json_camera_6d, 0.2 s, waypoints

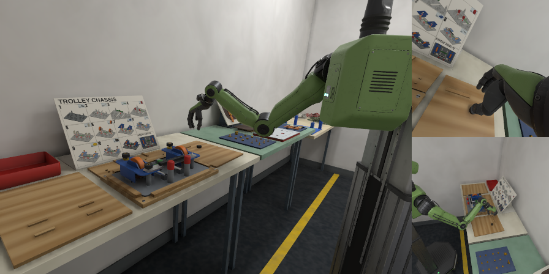R -55 -54 1147, -6 96 26, -64 -24 73, 38, tips 15 20 124, 24 73 125, 6 73 125, -10 40 66. Base. Camera 383, 6 -96 -26
{"arm": {"position": [-0.055, -0.054, 1.147], "rotation": [-0.765, 0.123, -0.633, -0.642, -0.237, 0.729], "gripper": 0.038, "thumb": [0.015, 0.020, 0.124], "index": [0.024, 0.073, 0.125], "middle": [0.006, 0.073, 0.125], "ring": [-0.010, 0.040, 0.066]}, "base": [0.000, 0.000, 0.000]}

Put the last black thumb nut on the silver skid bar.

{"arm": {"position": [-0.036, -0.037, 1.183], "rotation": [-0.777, 0.125, -0.617, -0.627, -0.239, 0.741], "gripper": 0.038, "thumb": [0.015, 0.020, 0.124], "index": [0.024, 0.073, 0.125], "middle": [0.006, 0.074, 0.125], "ring": [-0.010, 0.040, 0.065]}, "base": [0.000, 0.000, -0.001]}
